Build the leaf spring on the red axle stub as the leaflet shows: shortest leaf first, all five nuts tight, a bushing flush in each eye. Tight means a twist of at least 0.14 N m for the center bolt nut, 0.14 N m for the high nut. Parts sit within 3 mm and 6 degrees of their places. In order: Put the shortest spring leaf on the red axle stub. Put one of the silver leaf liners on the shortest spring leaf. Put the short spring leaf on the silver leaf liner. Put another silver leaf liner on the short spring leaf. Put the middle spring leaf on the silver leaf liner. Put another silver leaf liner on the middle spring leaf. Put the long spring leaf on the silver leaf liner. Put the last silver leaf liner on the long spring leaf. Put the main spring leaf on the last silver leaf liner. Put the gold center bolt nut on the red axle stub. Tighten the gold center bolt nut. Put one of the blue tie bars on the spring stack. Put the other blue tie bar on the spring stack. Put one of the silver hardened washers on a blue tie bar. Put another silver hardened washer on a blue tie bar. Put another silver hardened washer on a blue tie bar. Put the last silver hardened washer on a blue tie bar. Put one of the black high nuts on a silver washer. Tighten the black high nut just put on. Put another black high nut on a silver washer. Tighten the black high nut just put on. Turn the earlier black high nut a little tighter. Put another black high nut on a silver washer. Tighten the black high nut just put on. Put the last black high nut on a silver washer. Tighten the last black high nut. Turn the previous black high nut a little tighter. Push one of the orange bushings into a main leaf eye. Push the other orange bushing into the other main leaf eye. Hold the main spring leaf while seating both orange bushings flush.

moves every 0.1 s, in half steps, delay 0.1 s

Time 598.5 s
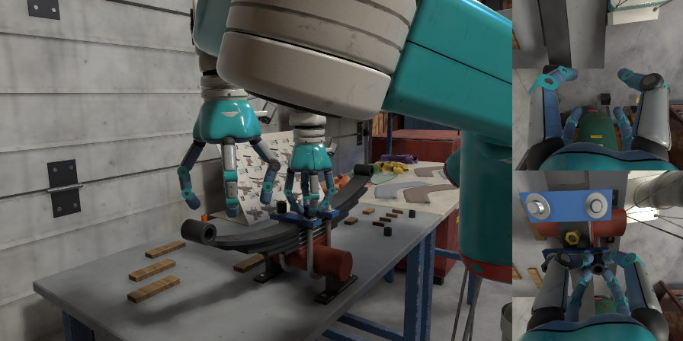C510 R524551435500600500519500402023t500482622i519500623m500518622r482500623e572496489 L489531374500600500600500509077t500545623i545500623m500455623r455500623e507489305

R502498499500386500500
R502498499501386502500
R501496502500386503500m500501500
R502496499498386501500
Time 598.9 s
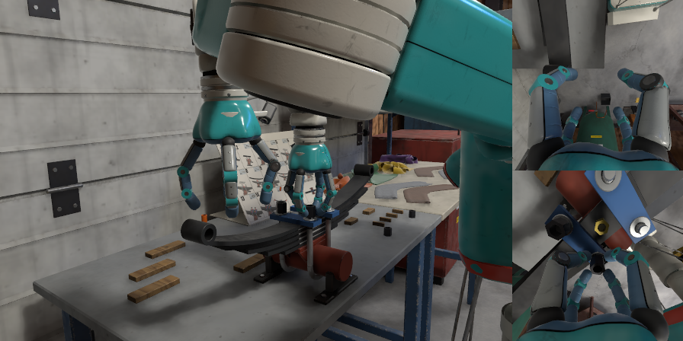C510 R524551435500600500587500451029t500479623i522500623m500521623r478500623e572497489 L489531374500600500600500509077t500545623i545500623m500455623r455500623e507489305

R502496499500386500500
R502496499501388502500
R502496499500388503500
R503498500500386500500
